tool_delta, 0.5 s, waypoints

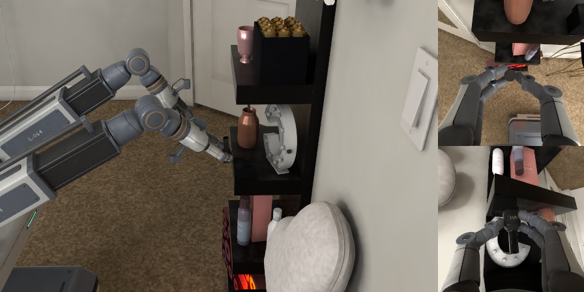R 15 605 996, 68 65 34, -45 1 89, 21, tips 0 -19 144, 12 19 146, -12 19 146. L -82 620 1171, 56 83 1, 1 1 -100, 11, tips 0 15 145, 12 -14 147, -12 -13 146. Camera 967, 0 50 86, 100 0 0

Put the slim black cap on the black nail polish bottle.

R600521511488501491485t500524489i500481493m500480492 L486559516474495541489t500492497i500508497m500504498
